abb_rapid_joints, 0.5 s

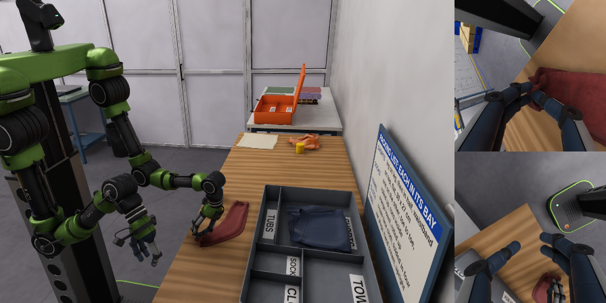R joints -4 -6 139 -18 -95 -160, 421 -234 192, 0 0 -100, -91 42 0, 30, tips 0 -24 145, 12 23 147, -12 23 146. L joints -14 13 88 -1 -101 -129, 463 58 44, -50 -39 -77, 61 48 -63, 0, tips 0 9 145, 12 -5 147, -12 -4 148. Torso joints 648. Base. Camera 839 -819 849, -23 88 -42, 97 24 -5
T_ROB_R: MoveAbsJ [-3.5,-6.3,138.8,-17.8,-95.4,-159.6], vmax, fine, tool0;
T_ROB_R: g_MoveTo 30.3;
T_ROB_R: Set_thumb [0.0,-24.3,145.3];
T_ROB_R: Set_index [11.5,23.2,146.6];
T_ROB_R: Set_middle [-11.5,23.0,146.4];
T_ROB_L: MoveAbsJ [-13.7,12.8,88.4,-0.7,-101.0,-128.6], vmax, fine, tool0;
T_ROB_L: g_MoveTo 0.0;
T_ROB_L: Set_thumb [0.0,8.5,145.0];
T_ROB_L: Set_index [11.5,-4.6,146.7];
T_ROB_L: Set_middle [-11.5,-4.3,147.9];
Set_torso [647.8];
Set_base [0.0,0.0,0.0];

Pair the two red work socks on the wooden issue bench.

T_ROB_R: Set_thumb [0.0,-24.5,145.3];
T_ROB_R: Set_index [11.5,23.8,146.4];
T_ROB_R: Set_middle [-11.5,23.7,146.5];
T_ROB_L: MoveAbsJ [-9.6,17.4,78.1,6.4,-101.5,-131.7], vmax, fine, tool0;
T_ROB_L: Set_thumb [0.0,-17.0,130.3];
T_ROB_L: Set_index [11.5,14.9,136.0];
T_ROB_L: Set_middle [-11.5,18.3,135.7];
Set_base [0.1,0.1,0.0];
